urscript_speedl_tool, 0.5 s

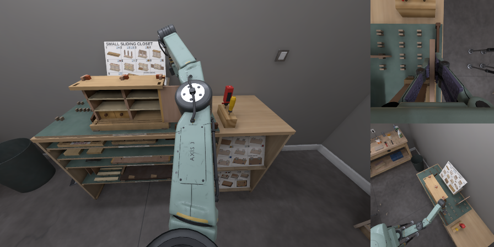R 13 253 627, 34 94 2, 5 0 -100, 9. Base. Camera 511, 0 60 80, 100 0 0

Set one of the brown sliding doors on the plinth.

speedl(in_tool([-0.129, -0.002, -0.047, 0.00, -0.01, 0.01]), a=5)
rq_move(254)
set_base([0.000, 0.000, 0.000])
